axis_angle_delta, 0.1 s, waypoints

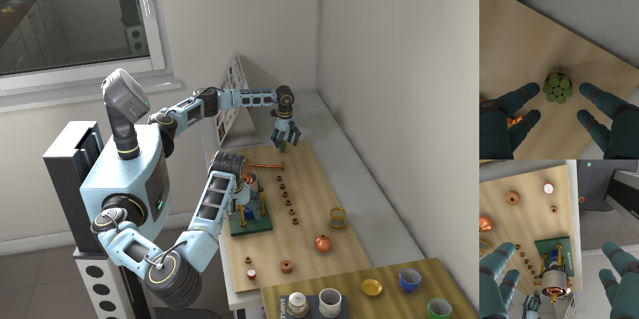R 349 -64 259, -3 34 -94, -100 -9 0, 99, tips 19 -58 131, 19 57 131, -19 58 131, -19 -58 131. L 470 578 57, 0 0 -100, 76 65 1, 44, tips 19 30 131, 19 -30 131, -19 -31 131, -19 30 131. Base. Camera 521 -1026 1110, -13 81 -57, 99 10 -8

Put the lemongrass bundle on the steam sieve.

right position: 0.0 0.0 0.0; gripper: 9.9; thumb: 0.0 0.1 0.0; index: 0.0 0.0 0.0; middle: 0.0 -0.1 0.0; ring: 0.0 0.1 0.0
left position: 0.0 0.0 0.0; rotation: -0.11 0.56 -0.82 0.6; gripper: 3.7; thumb: -0.1 -0.7 0.0; index: 0.0 0.4 0.0; middle: 0.0 0.0 0.0; ring: 0.0 0.0 0.0
base: 0.0 0.0 0.0
